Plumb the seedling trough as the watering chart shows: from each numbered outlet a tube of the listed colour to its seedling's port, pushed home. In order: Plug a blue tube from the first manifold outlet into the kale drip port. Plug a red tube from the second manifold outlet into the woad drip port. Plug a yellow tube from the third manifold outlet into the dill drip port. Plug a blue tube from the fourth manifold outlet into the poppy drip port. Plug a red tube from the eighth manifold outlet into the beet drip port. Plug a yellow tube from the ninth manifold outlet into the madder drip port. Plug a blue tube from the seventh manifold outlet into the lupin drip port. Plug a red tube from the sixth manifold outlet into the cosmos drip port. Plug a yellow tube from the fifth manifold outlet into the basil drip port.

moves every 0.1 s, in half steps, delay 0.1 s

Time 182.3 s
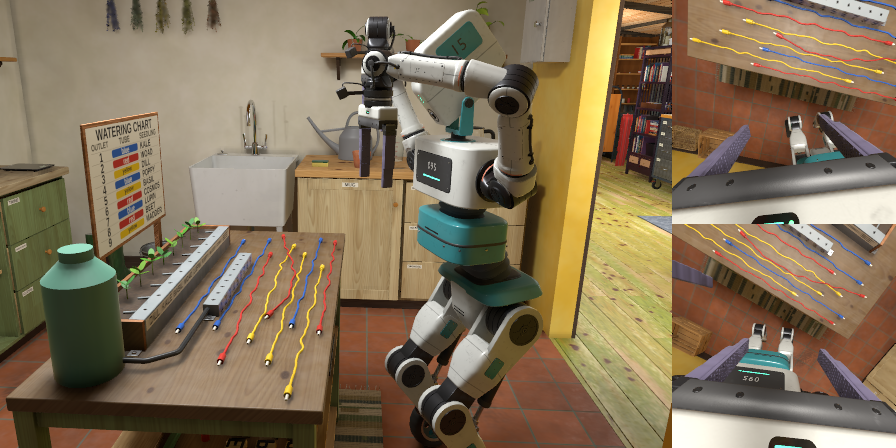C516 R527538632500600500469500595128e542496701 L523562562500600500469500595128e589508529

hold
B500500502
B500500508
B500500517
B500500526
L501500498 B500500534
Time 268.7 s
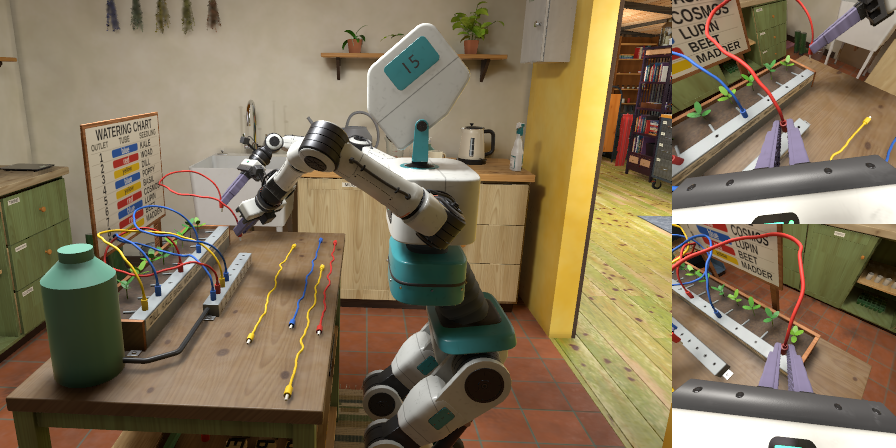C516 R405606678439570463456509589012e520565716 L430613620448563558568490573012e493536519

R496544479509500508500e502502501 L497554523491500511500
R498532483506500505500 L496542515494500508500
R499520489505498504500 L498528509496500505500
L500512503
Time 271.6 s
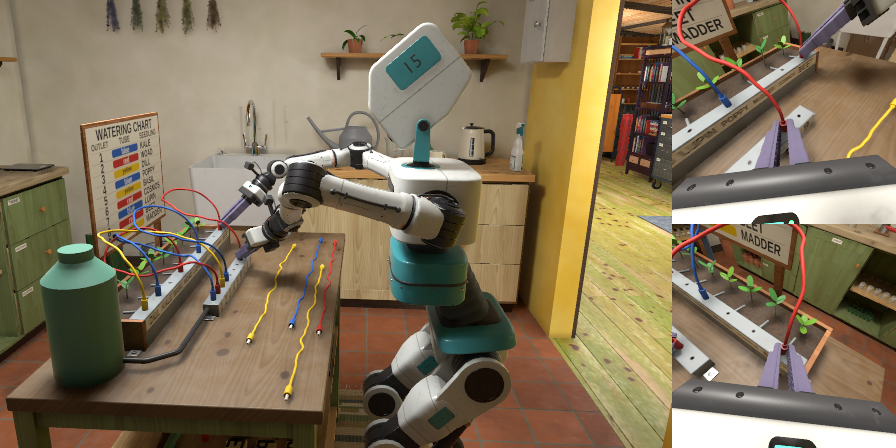C516 R405623673432566467456499590012e521570717 L429632625441559555568501573012e482557523

R500514503 L503514497
R500502503 L503504497
R500496503e492486494 L503496497
L503498497
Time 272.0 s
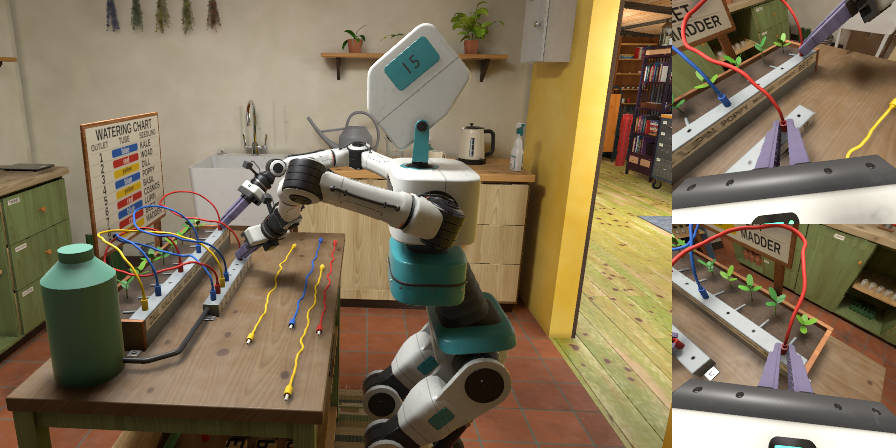C516 R405623673434568467455500589012e520570717 L429632625442561554568500573012e483554524

R500500503 L501500498
hold
hold
hold
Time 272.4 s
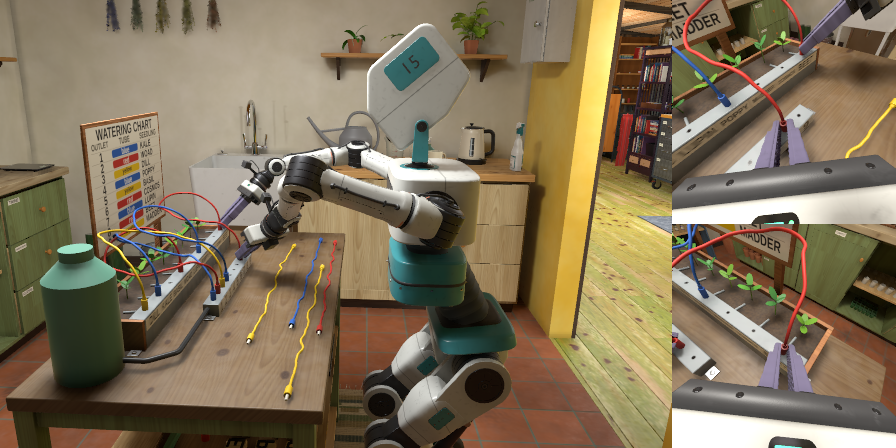C516 R405623673435569468455500589012e520568716 L429632625443562554568500573012e483554525

hold
hold
hold
R500500503501500498512 L503500497498500499512
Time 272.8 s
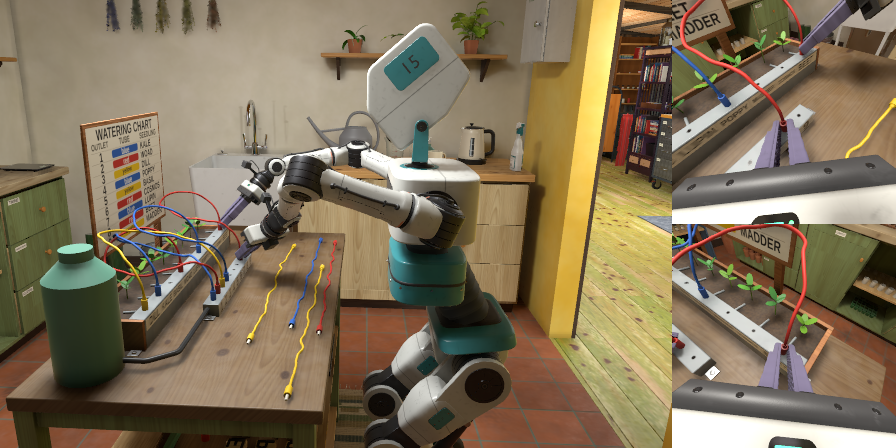C516 R405623673435569468455500589012e520568716 L429632625443562554568500573012e483554525

hold
hold
L501500498
hold
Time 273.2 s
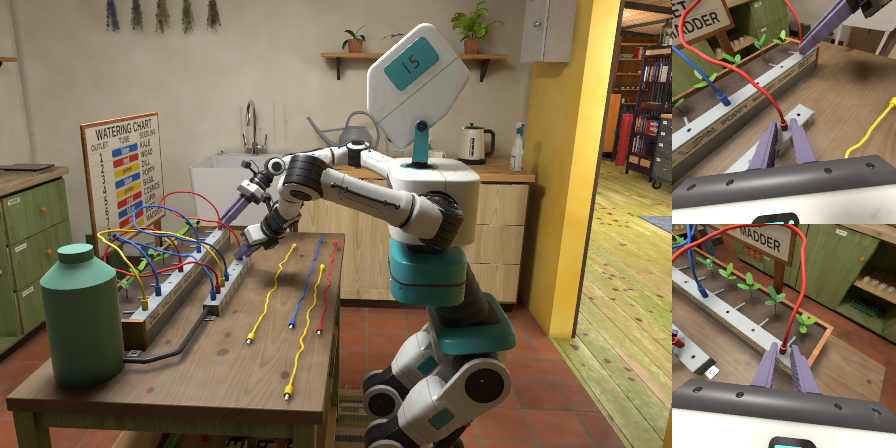C516 R405623674435569468455500589024e520568716 L429632625443563553569500573024e484553525

R504492501 L504494495
R513476506503498500500 L512484489497502500500
R522452510508496496500 L518472484494504498500
R527428511512494492500 L521464481488504496500e531432507
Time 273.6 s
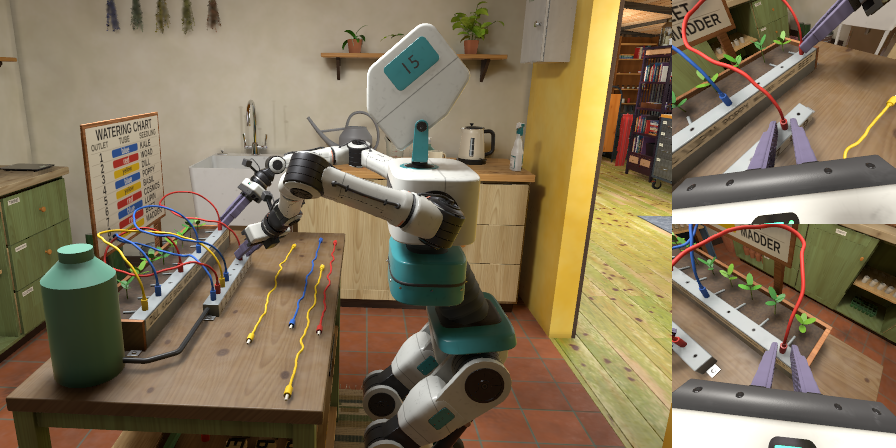C516 R406621674436570468455499589024e521567717 L430630623443563553569501572024e484551524

R525410510517490488500 L521464481487504494500e534432509
R521402509520488485500 L517470483487504494500e526454503
R521408506523486485500 L515474481485506493500e519470492
R525422505524486483500 L515472476482508493500e515480484
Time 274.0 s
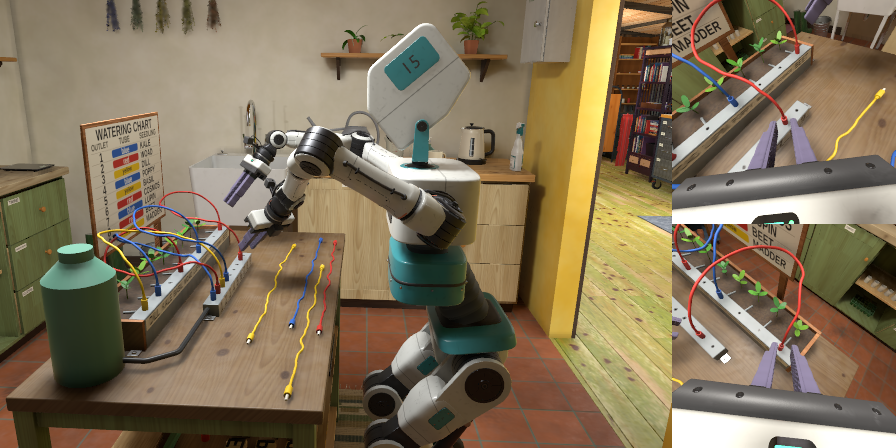C516 R411602677443578473449493586024e521559715 L435623619447570549571505570024e491539524

R536450503524486483500 L517470463476508491500e515484476
R544480500524486483500 L519470448473510489500e513486472
R550502499524488483500 L521468440469512488500
R554512497523488485500 L520466434467514486500
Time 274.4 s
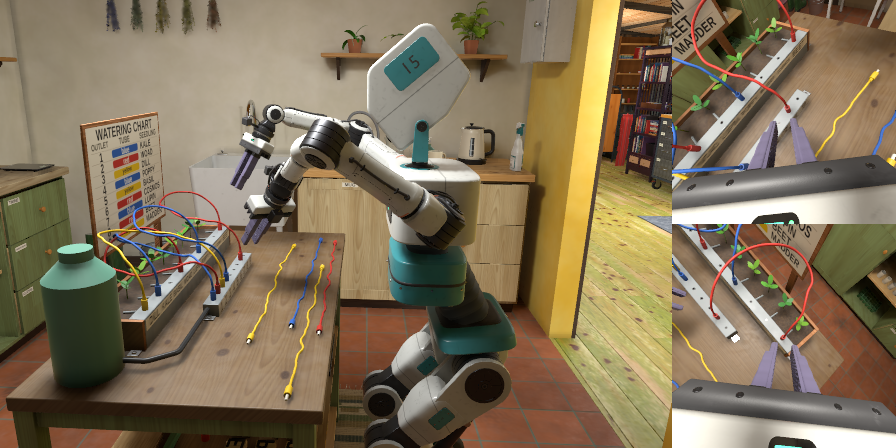C516 R419591678456588482438485577024e519550709 L438616611455580540576511564024e494535519

R555516499523486485500 L520466431466514485500
R555516499524486483500e507484495 L521466430466514485500
R555516496524486483500e505480491 L521466430465514487500
R555516496524488483500 L520468428465512487500
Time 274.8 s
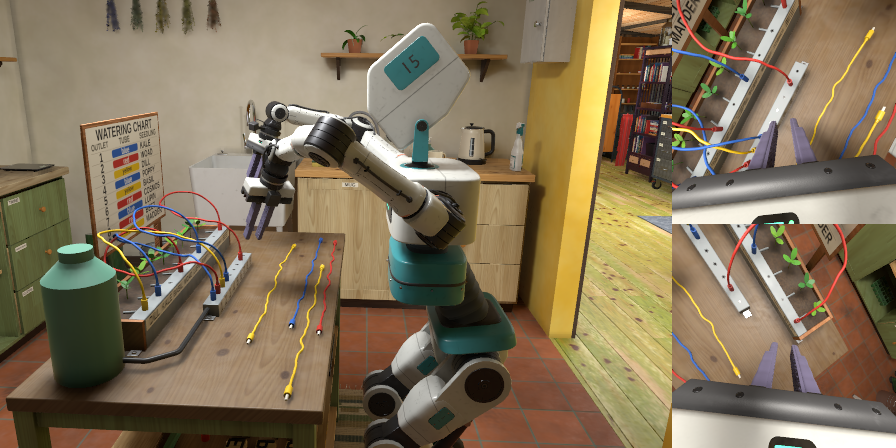C516 R431594677467594495429479567024e520547709 L443608597467592523584517552024e496533514

R551522498524486483500 L518480424465512487500e511486506
R547528499524486483500 L516496417465512487500e507488503
R544536497525484482500 L514514410465512487500e503498497
R541544497529484480500 L510528405465512487500e498506493
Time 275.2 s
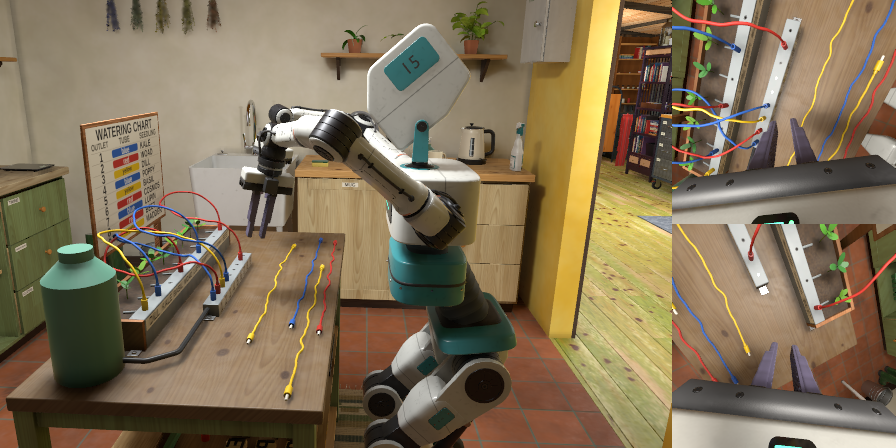C516 R442598677479597510420477555024e521545708 L447604580478598501590520538024e499530514

R538548498529484480500 L509538404466514485500e495508491
R537548499529484480500 L509540404466514485500e495508491
R537548499526484480500 L511538404466512488500e496508492
R537548499526484480500 L511536404466512488500e496510492
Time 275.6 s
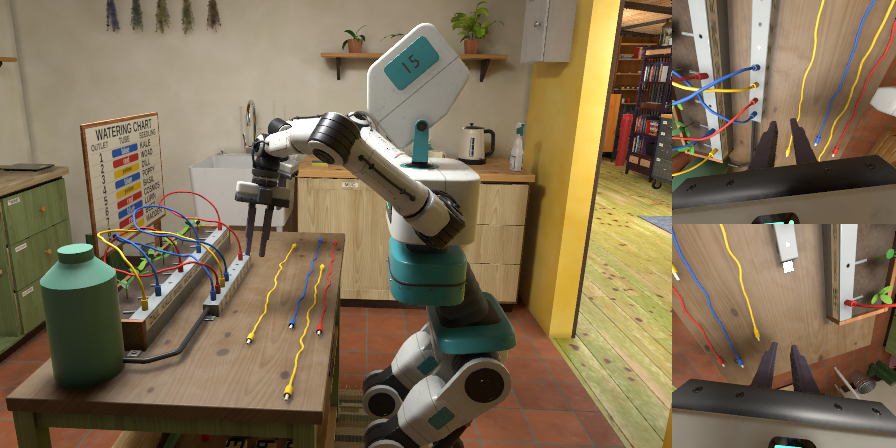C516 R451608676490595529411479540024e516543703 L450611559487597478596518523024e498532512

R535546498528484481500 L510536405466512488500e494512495
R535544498529484480500 L509536407465514487500e488518493
R531546500529484480500 L508538414465514487500e479532491
R524548499528482481500 L506544423466512488500
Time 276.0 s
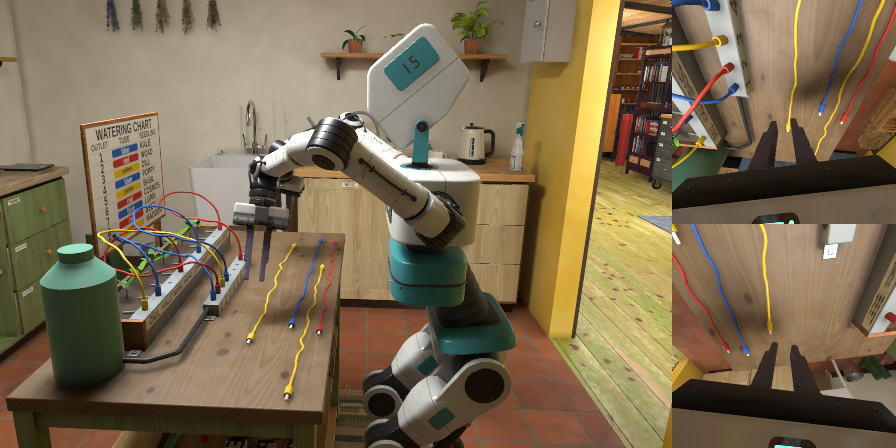C516 R459619676499588548404486524024e510543697 L452619538493589455599513509024e496535510

R520550498528484481500 L503548433469512488500
R514548499525486482500 L501546444469512488500
R510540500520488485500 L502538460475510490500
R506528499513492490500 L500526474484508495500
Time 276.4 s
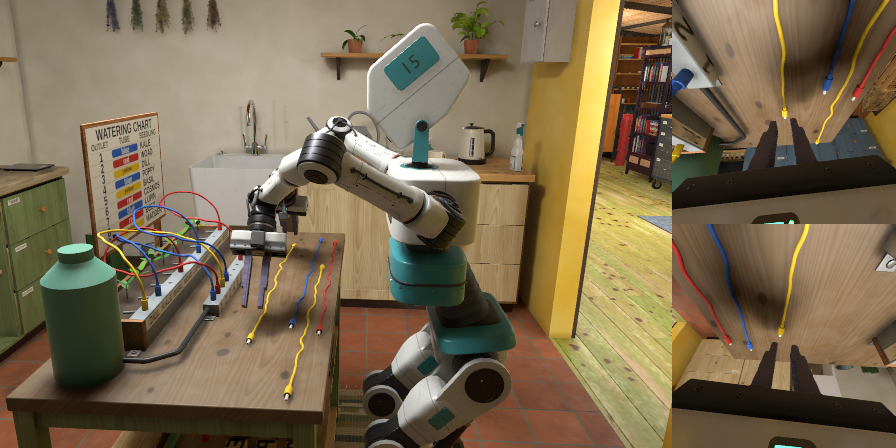C516 R463629676504575566401496510024e500547687 L453629523496576435600504498024e491542511

R503514500507496495500 L501512486491504498500
R500504500503498500500
L500500500
L500500500500500500500
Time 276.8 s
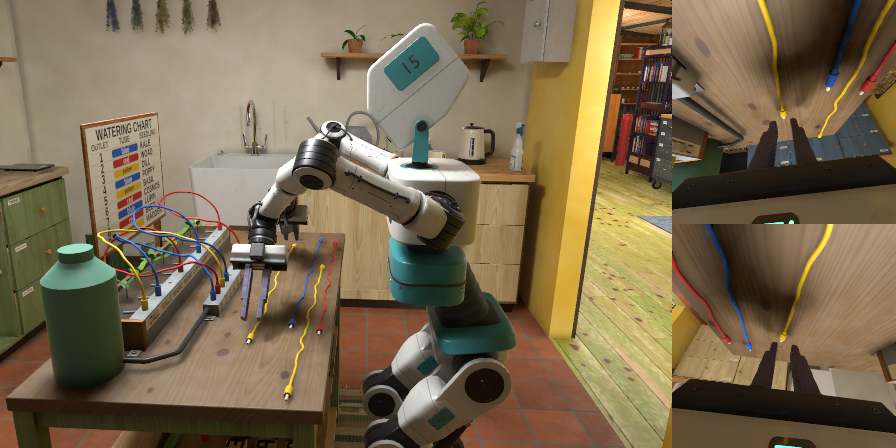C516 R464633676504570571400500506024e497550683 L453633519496571429600500494024e489544513

hold
hold
R502512504500504500500 L500512497e495514493
R504526508498510499500 L499526492e491528482
R504536508498512499500 L499536486500502500500e490534481
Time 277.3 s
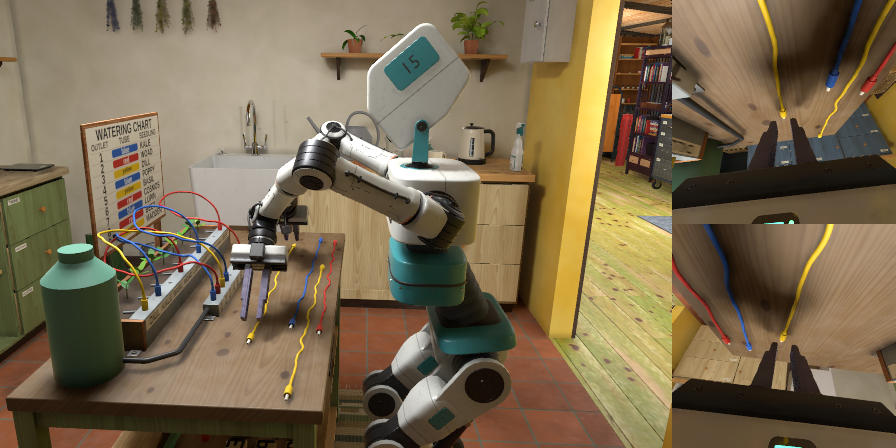C516 R464634676505570571400500507024e497550683 L453634519496571429600500494024e489546513

R504538508500512500500 L500538484e492524491
R504530508500508500500 L499530489500502500500
R502518507 L499518494
L501508498
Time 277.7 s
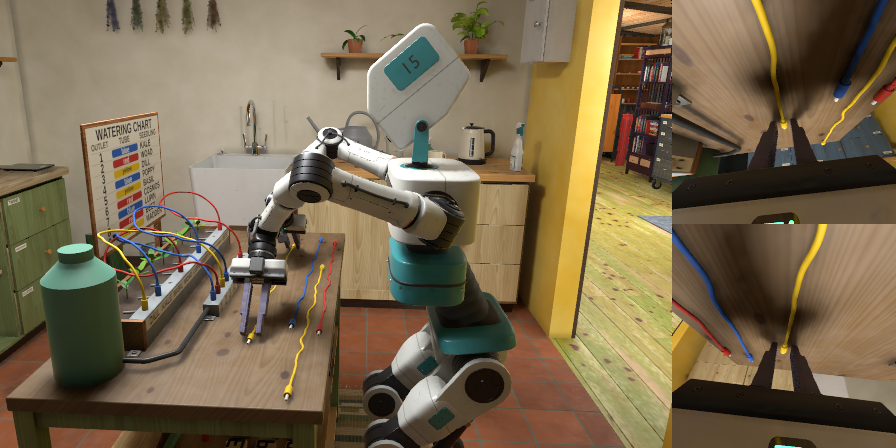C516 R465641678511571570401500515024e495555683 L453641516495570429600500493024e487551510

hold
hold
R500504503500500500476 L501504498501500498476
hold
hold
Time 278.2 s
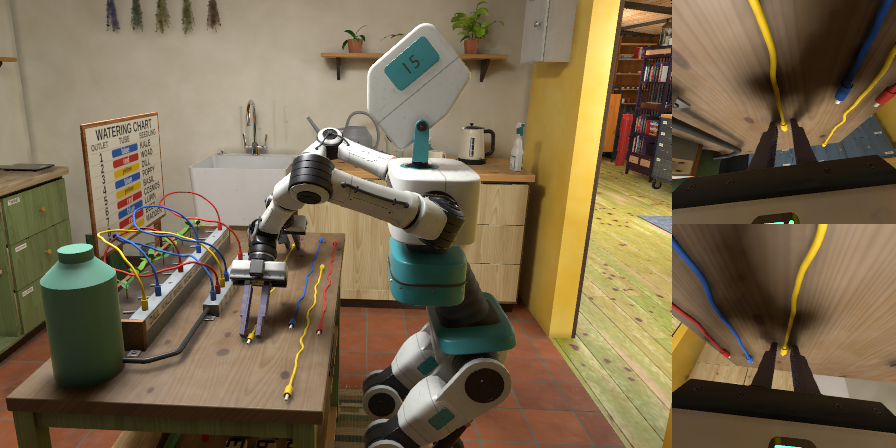C516 R465642678511571570401500515024e495555683 L453642516495571429600500493024e487551510

hold
hold
hold
hold
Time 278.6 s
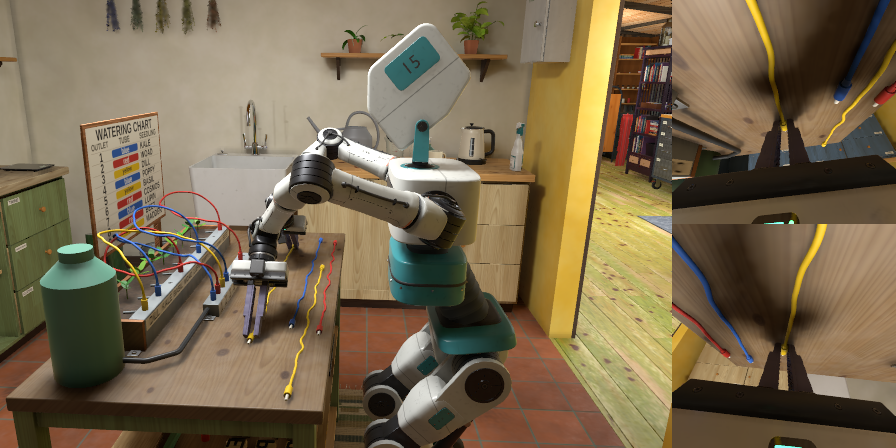C516 R465642678511571570401500515012e495555684 L453642516495571429600500493012e487551510

hold
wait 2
R499494502 L498492499
R499480502 L498480499
R500458500497502500500e515470507 L499458502502498501500
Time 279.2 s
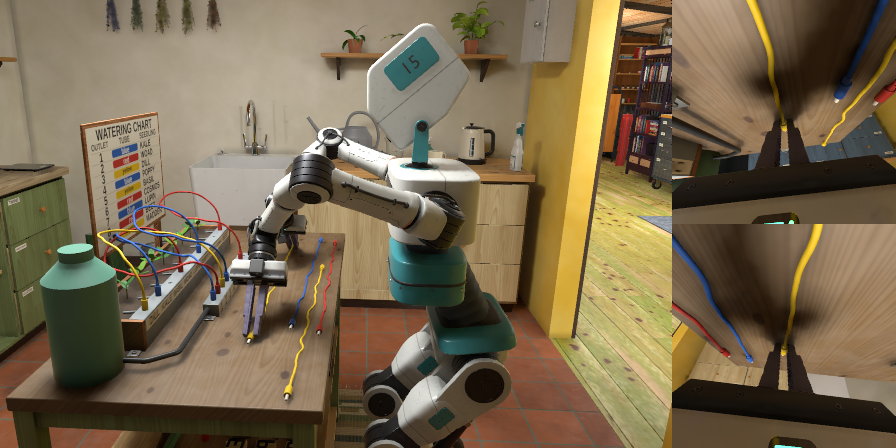C516 R465641678511571570401500515012e495555684 L453641516495571430600500493012e487551510

R503442500493502502500 L502442504506498502500
R503434500487504507500 L502434510516496503500
R502430501478506511500 L505432517523492503500
R502430501471508513500 L505430519529490506500
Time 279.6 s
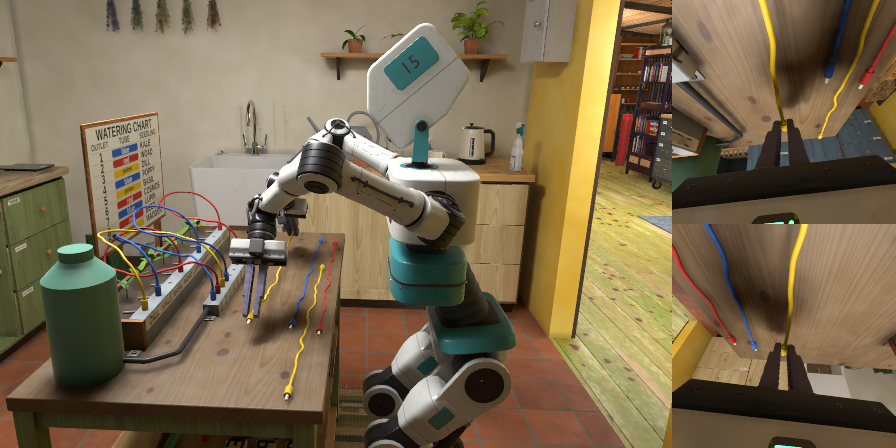C516 R465628678509577564402498518012e500548688 L453628518495577436600502495012e492545505

R502430501470508514500 L505430522532488508500e544468456
R500428500470508514500 L504428524533488507500e544472459
R500428500470508514500 L503428525533488507500e541480459
R500428500469508513500 L503428525533488507500e540486460
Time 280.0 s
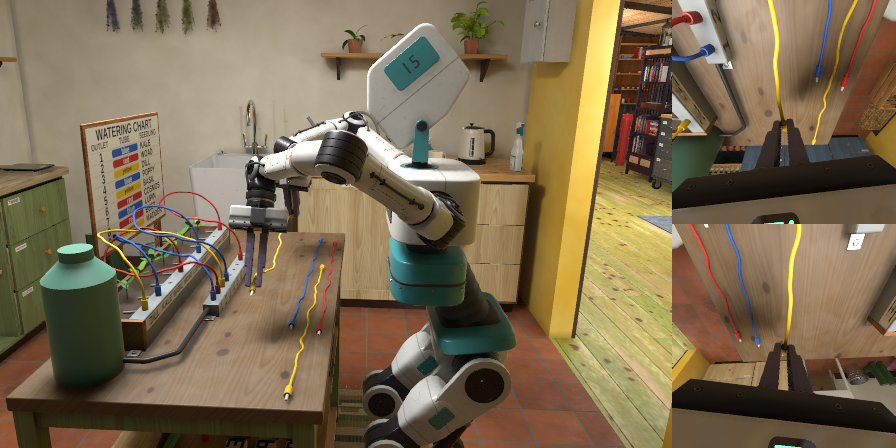C516 R465612678503590544403491525012e514543701 L454612523495590456600508505012e501538495

R501428498469508513500 L504428524533488507500e537490463
R501428498469508516500 L504428524533488507500e535492467
R498426499469508516500 L503428525533488507500e532494470
R497426500469508513500 L503428525533488507500e529498474
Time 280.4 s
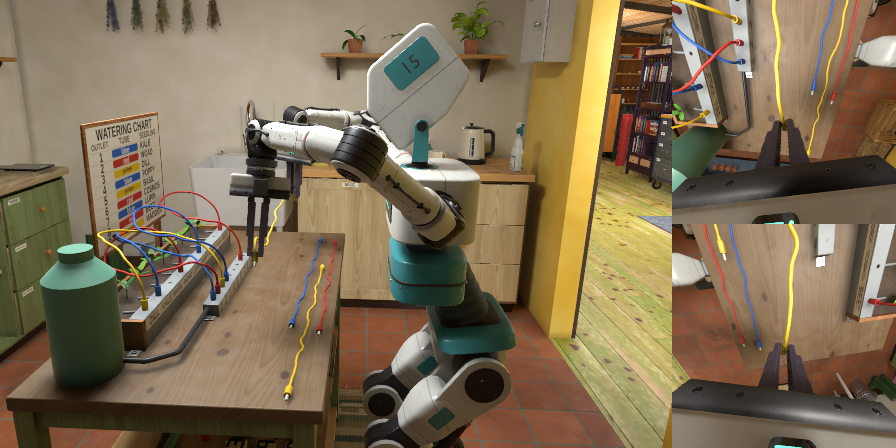C516 R465596678494598521406487533012e526542710 L455596528493598480598510516012e509536487

R496430499469508513500 L499430527532488508500e526498477
R491444498470510514500 L491442534532488508500e517500485
R484460500470514512500 L480458540533486507500e505504494
R475480503470516509500 L465480549533484504500e493508499
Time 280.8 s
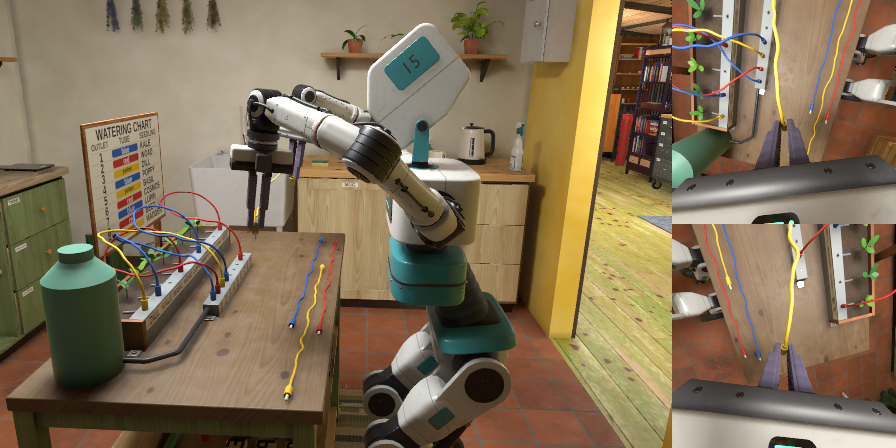C516 R464582678484599498410487542012e533544715 L454582535488599504595510528012e514535483

R466494503468516508500 L453496557533482504500
R463502504468516508500 L448504561532480505500
R462504502469518506500 L448504561532480505500
R462504502471518507500 L448504561532482505500
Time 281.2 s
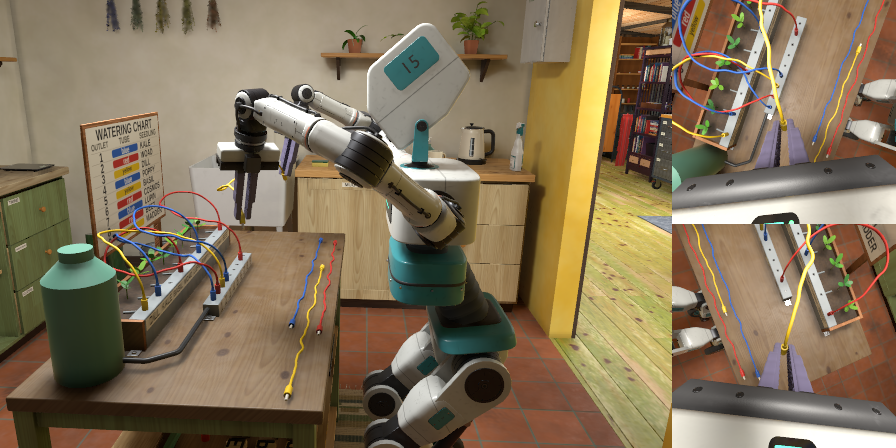C516 R457581679478595477417494556012e535549718 L444581547483595526590504543012e511537484

R462504502470518509500 L448504561532482505500e482514506
R463504504468518508500 L448502561532480505500e484512507
R463502501471516507500 L450502562530482504500e481516508
R466504488475514505500 L452502569527484504500e476512517
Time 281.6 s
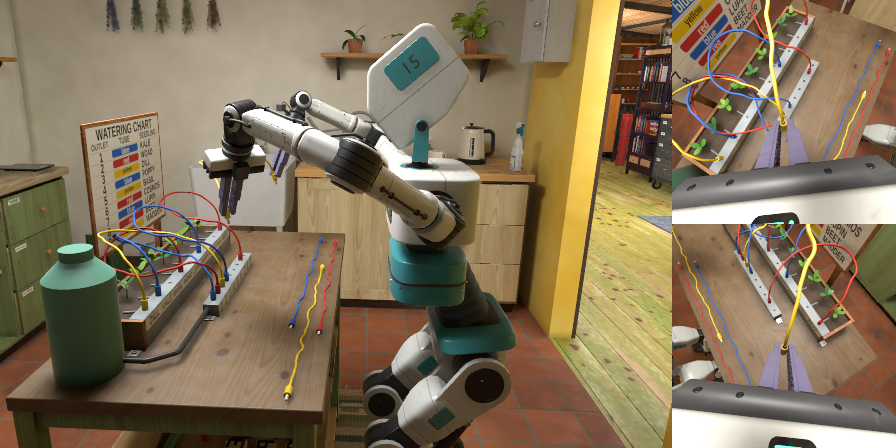C516 R449582679469586460426505567012e536554720 L433582561476586544583495556012e507540485

R470506473479514506500 L453502577522486505500
R474508456485512506500e503504503 L459504588515488504500
R477508443491508505500e497496497 L463504596509490505500
R481510435493506505500e491496495 L465504597508490506500
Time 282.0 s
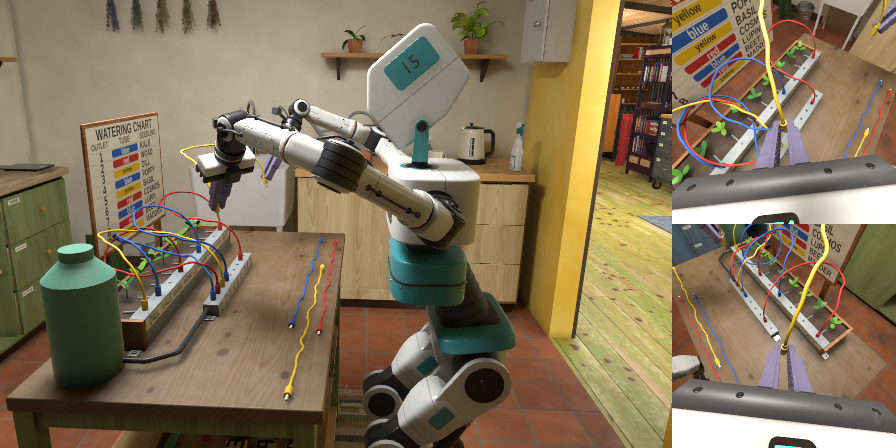C516 R442583672461579452432511572012e537557721 L423582579469579553577488562012e500542492

R481512435493508505500e491496495 L465506597509490505500
R481510435492508504500 L465506600507492503500
R481510435492506504500 L465504600506492505500
R481512435492506504500 L465504600508492506500e477502582
